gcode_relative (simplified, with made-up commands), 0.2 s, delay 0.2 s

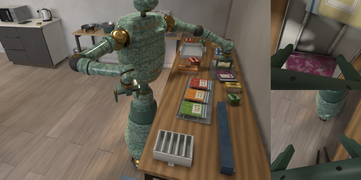R 293 -398 1094, -31 15 -94, 42 91 0, 110. L 373 640 906, -3 -3 -100, 74 67 -4, 106. Base. Camera 972 -904 1702, -64 54 -55, 67 74 -6

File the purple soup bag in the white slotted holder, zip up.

T2 G91 G1 X1.5 Y-10.0 Z9.3 A-0.5 B2.7 C-3.7 S66.3
